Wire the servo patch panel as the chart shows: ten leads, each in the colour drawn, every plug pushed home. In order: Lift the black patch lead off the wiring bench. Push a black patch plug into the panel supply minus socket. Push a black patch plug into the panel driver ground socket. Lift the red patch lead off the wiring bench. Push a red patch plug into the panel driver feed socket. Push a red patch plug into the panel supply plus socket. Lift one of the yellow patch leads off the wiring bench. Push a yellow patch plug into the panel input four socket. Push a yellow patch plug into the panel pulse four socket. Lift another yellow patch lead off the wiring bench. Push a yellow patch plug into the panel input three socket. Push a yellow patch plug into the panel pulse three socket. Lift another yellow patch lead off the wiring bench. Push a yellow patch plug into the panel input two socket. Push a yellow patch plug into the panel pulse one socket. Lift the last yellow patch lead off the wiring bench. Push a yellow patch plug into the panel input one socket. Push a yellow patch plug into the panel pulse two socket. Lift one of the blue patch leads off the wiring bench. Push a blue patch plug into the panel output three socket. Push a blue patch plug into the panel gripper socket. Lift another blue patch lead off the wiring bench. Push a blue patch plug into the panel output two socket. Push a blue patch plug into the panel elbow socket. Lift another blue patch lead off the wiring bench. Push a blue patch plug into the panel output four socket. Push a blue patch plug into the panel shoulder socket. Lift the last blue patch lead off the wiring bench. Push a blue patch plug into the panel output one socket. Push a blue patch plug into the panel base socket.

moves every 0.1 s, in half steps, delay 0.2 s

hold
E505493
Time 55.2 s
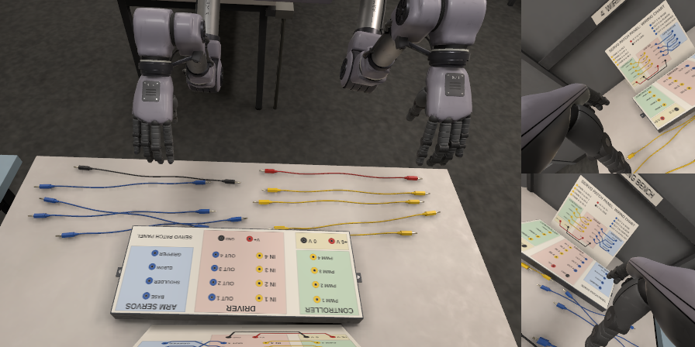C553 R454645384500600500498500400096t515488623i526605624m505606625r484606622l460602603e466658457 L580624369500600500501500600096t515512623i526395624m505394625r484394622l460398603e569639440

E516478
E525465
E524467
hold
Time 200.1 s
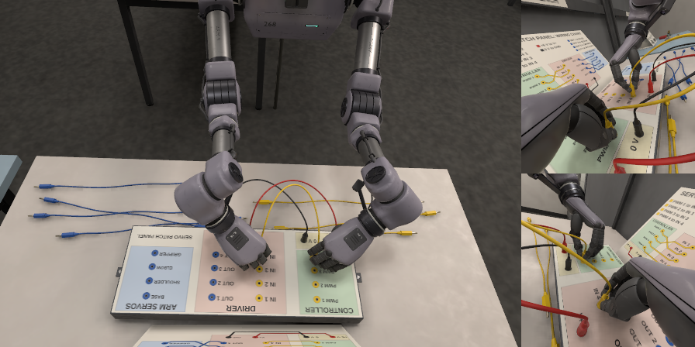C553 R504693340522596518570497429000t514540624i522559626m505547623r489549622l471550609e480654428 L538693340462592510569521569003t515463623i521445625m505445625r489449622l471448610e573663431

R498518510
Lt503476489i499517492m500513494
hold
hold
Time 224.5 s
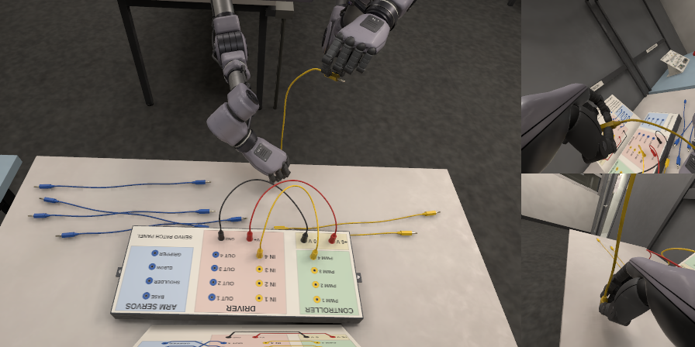C553 R519696404529595514581484443004t515535624i521556626m505554625r489548622l471550609e483658488 L537610393462586464549551571000t515465608i522445609m505455563r488457556l472460550e562641479

R432418494478502494500t503518494i499485494 L530564508528496516500
R438414504476500494500t503521492i499484493m500494497 L530566510528496516500
R442412510476498496500t504523491i499482493 L530566512530494518500
R448410516476496498500 L528568514532494518500
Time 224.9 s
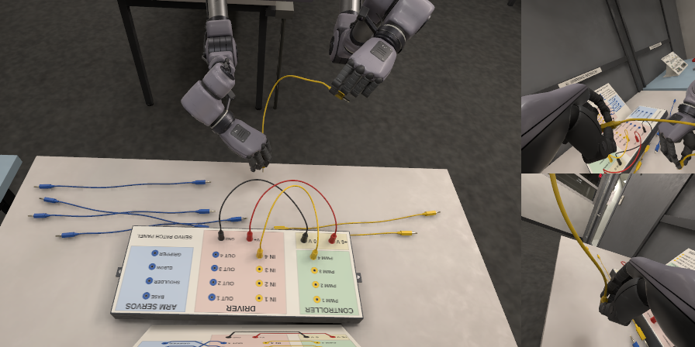C553 R505679401533595498579472445004t515535624i521556626m505554625r489548622l471550609e475662490 L543624395454586480542541581000t515465608i522445609m505455563r488457556l472460550e568648481

R454414522478494500500 L522568516532494518500
R464422528478492500500i499482492 L516564518532494520500
R476436528482492498500 L510560518532496520500
R488450524486492498500 L502556520532496520500
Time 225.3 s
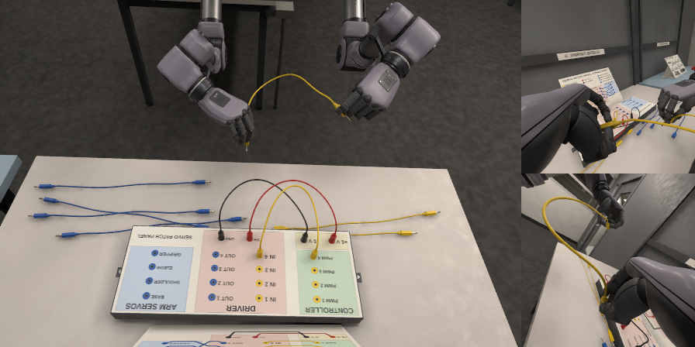C553 R495662404533593484580463452004t515536624i521556626m505553625r489548622l471550609e467665491 L548637399444583496534527590000t515465608i522445609m505455563r488457556l472460550e576656484

R498462516490492498500 L494554520532496520500
R508466506492490496500t504519493i499484493 L482552518530498522500
R516462496490488496500t503515495i499486494m500496498 L474554514530498522500
R524452486484488496500 L472556508530498520500
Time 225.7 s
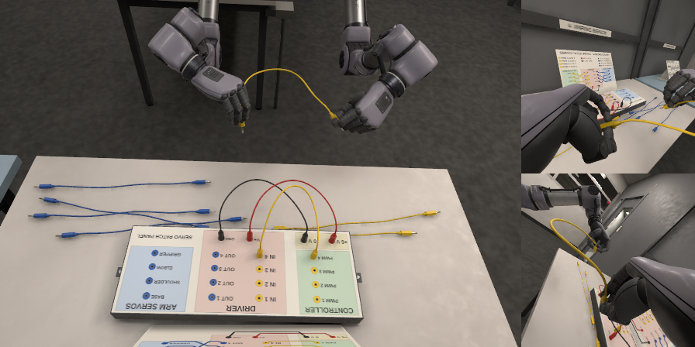C553 R492650409536590474582457463004t514536624i521556626m505553625r489548622l471550609e463666491 L547650404431570515528507596000t515465608i522445609m505455563r488457556l472460550e580662488

R530438478480488496500 L470562504532496520500
R534428474478486498500 L466564502532496520500
R538422472474486498500t503517494 L462568502532496520500
R546418470472486498500t504520493i499484494m500495498 L460570502532496518500
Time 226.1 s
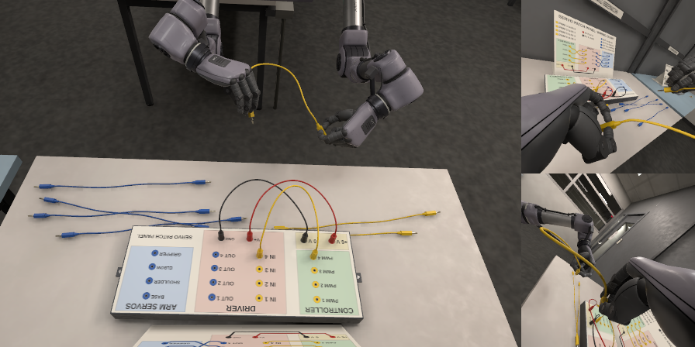C553 R498638405541585467584451477004t515535624i521556626m505553625r489548622l471550609e464659488 L541662407420554528526488596000t515465608i522445609m505455563r488457556l472460550e579667491

R552416470474486498500t504522492i499483493 L458572504532494518500
R558416472474486498500t504523490i499482492 L454568504530494518500
R564418474474486498500t504522491m500494497 L450568506530494516500
R566428478478486498500 L448562508526496512500
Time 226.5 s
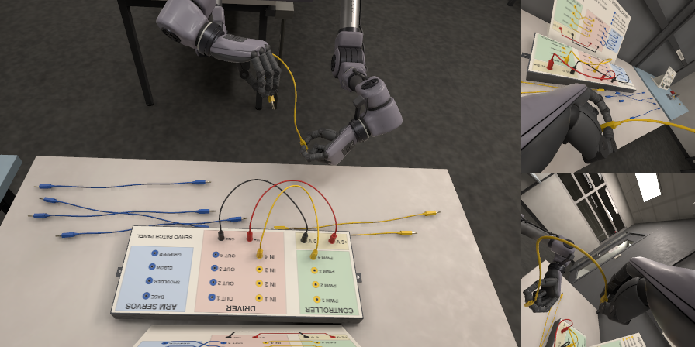C553 R508619398546577456585447496004t515536624i521556626m505553625r489548622l471550609e469646481 L531677408413533536526469591000t515465608i522445609m505455563r488457556l472460550e576670493

R562442484482488500500 L452552510522496510500
R548460490488492500500 L464536506516496508500
R532476494492496500500 L476524506510498504500t502491497i499511492
R514490498 L490510502504498502500t501497499i500504498
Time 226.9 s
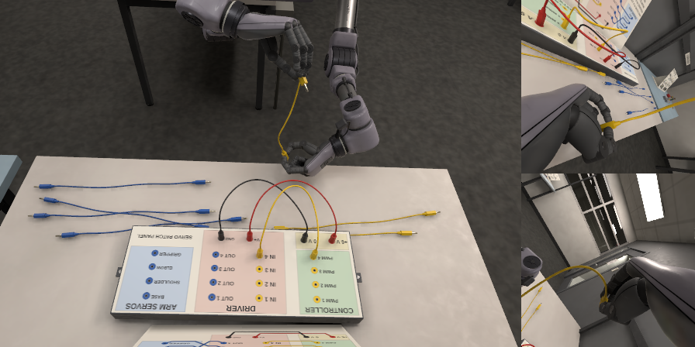C553 R521606394551570450584448512004t515536624i521556626m505553625r489548622l471550609e476630477 L521688409410519539527455585000t515465608i522445609m505455563r488457556l472460550e571672495

Rt503515495i499485494m500496498 Lt500501500i500499500
R500500500 L500500500
Lt500501500i500499500
Lt500501500i500499500
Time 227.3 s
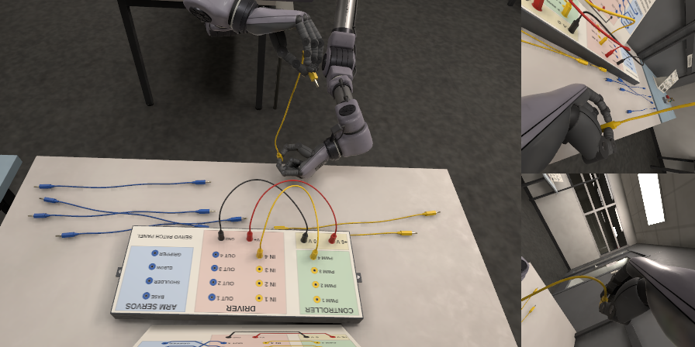C553 R525602393551569449584448515004t515536624i521556626m505553625r489548622l471550609e478626477 L518691410409515538527452583002t515467609i522444610m505455563r488457556l472460550e569672495

Lt500503500i500497500
Lt501505500i501493500m500501503r500501503l500501502
Lt500504500m500501507r500502506l501502505
Lt500501500m500502507r500502508l501502506
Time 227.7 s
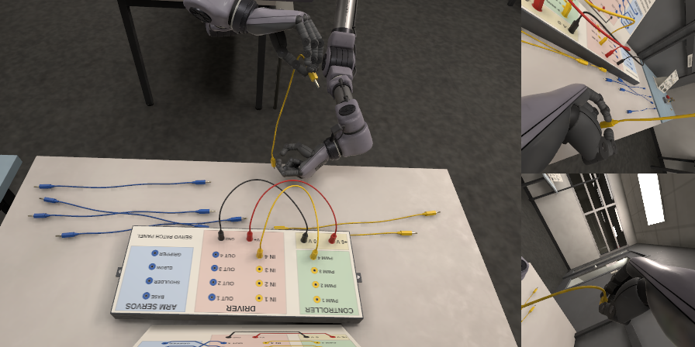C553 R525602393551569449584448515004t515535624i521556626m505553625r489548622l471550609e478626477 L518691410409515538527452584005t515469608i522442610m505455563r488457556l472460551e569672495

Lm500500506l500502505
Lm500500505r500500504l500501504
hold
L506498498r500500502
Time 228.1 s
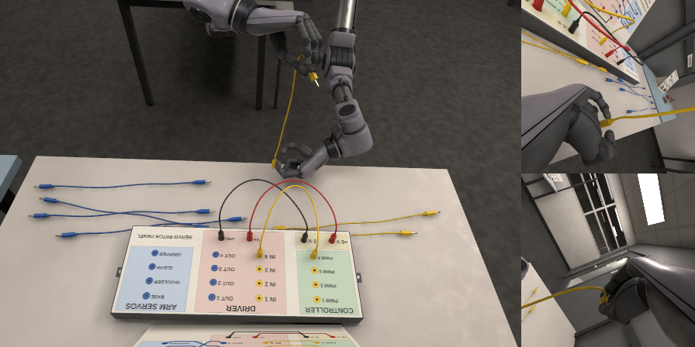C553 R525602393551569449584448515004t515535624i521556626m505553625r489548622l471550609e478626477 L518691410409515538527452584009t515471608i522436610m505457571r489460564l473463557e569672495

L512498494l500500501
L524496490
R502502500 L534494486
R502506500 L540494484
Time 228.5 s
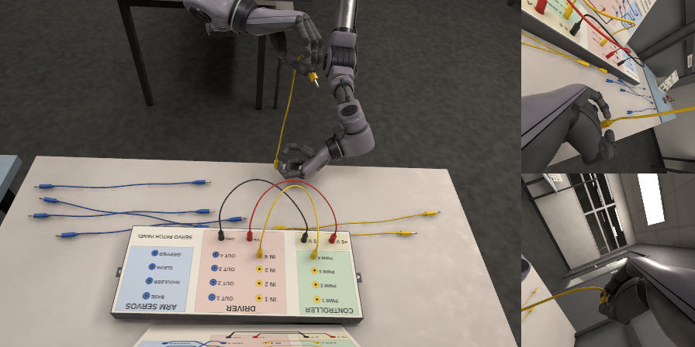C553 R525603393551569449584448515004t515535624i521556626m505553625r489548622l471550609e478626477 L520690409409515538527452584009t515471608i522436610m505457574r489460566l473463559e570671495

R500508500 L540494484
R500514500 L536494486
R500520500 L528494488
R500524500 L522496490
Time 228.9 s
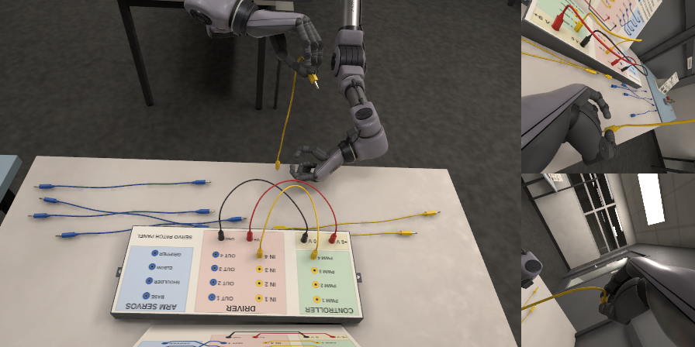C553 R525604393551569448584448515004t515535624i521556626m505553625r489548622l471550609e478627477 L528689406409515538527452584009t515471608i522436610m505457574r489460566l473463559e575667491

R500524500 L516496492
R500526500 L514498494
R500522500 L510500496
R500516500 L506500498
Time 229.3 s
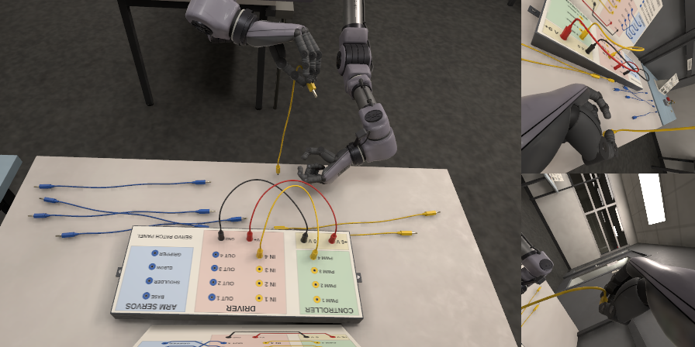C553 R525609393551569448584448515004t515535624i521556626m505553625r489548622l471550609e478631478 L533688404409515538527452584009t515471608i522436610m505457574r489460566l473463559e578664488

R500510500m500497499
hold
R500502500 L500500500
hold
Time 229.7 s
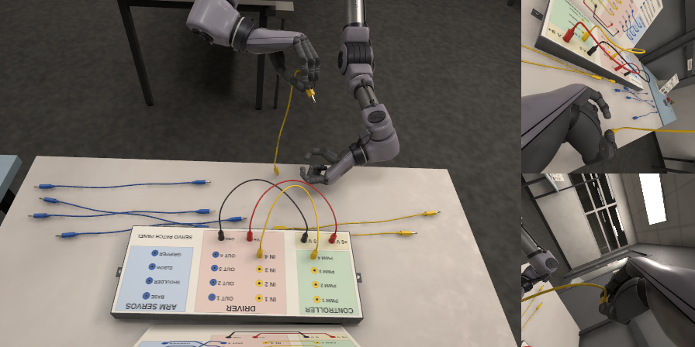C553 R525612393551569449584448515004t515535624i521556626m505553625r489548622l471550609e479634479 L534688403409515538527452584009t515471608i522436610m505457574r489460566l473463559e579663488

hold
hold
Lt500501501i500498502m500500501
Lt500507507i501490510m500499512r500501505l500500501
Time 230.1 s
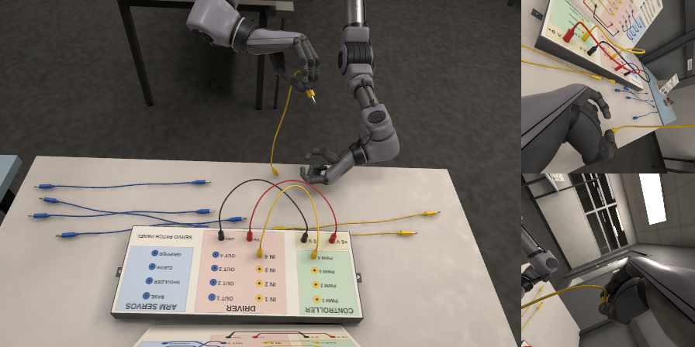C553 R525613393551569449584448515004t515535624i521556626m505553625r489548622l471550609e479634479 L534688403409515538527452584009t515471608i522436610m505457574r489460566l473463559e579663488

Lt500519515i502475516m500486534r500499524l501503514
Lt500531514i503466512m500456547r499473550l499489539
Lt500531507i503472504m500443537r496446549l492457546
Lt500522500i501486499m500459516r495438528l487437528
